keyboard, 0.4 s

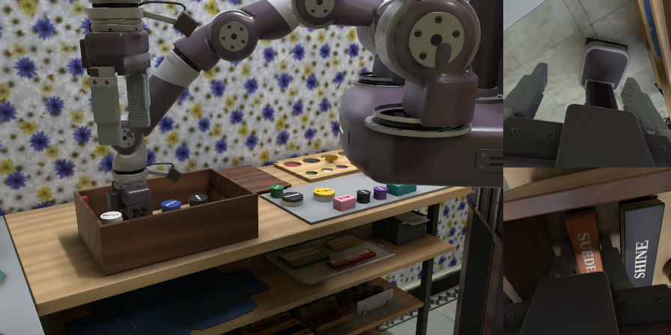R -241 445 951, 0 100 0, -51 0 86, 34. L -169 145 668, 0 100 0, 15 0 99, 94. Camera 484, 0 29 96, 100 1 0

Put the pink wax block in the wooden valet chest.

R> r7 z10
